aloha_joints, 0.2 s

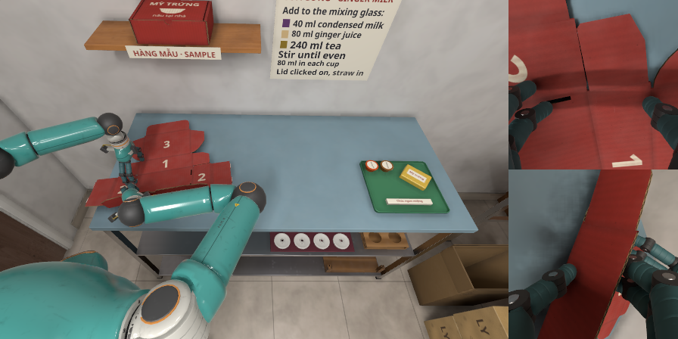R joints 85 41 -77 129 27 -76 63, 437 50 76, 58 41 -70, 42 58 70, 26, tips 0 -26 147, 12 18 146, -12 18 146. L joints 96 42 -77 71 90 -82 -131, 579 121 29, -3 -2 -100, 100 1 -3, 99, tips 0 59 145, 12 -64 146, -12 -50 147. Torso joints 436. Base. Camera 26 -367 833, 60 3 -80, 7 -100 2
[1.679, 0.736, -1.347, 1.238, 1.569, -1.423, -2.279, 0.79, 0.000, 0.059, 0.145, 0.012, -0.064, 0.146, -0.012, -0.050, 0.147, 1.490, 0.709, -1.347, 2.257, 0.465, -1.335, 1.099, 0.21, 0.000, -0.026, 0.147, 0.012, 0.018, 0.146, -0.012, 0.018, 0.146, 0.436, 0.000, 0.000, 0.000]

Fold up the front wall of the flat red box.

[1.667, 0.737, -1.363, 1.272, 1.542, -1.399, -2.253, 0.86, 0.000, 0.059, 0.145, 0.012, -0.059, 0.146, -0.012, -0.072, 0.144, 1.485, 0.710, -1.345, 2.202, 0.446, -1.281, 1.072, 0.09, 0.000, -0.009, 0.143, 0.012, 0.019, 0.147, -0.012, 0.019, 0.147, 0.435, 0.000, 0.000, 0.000]
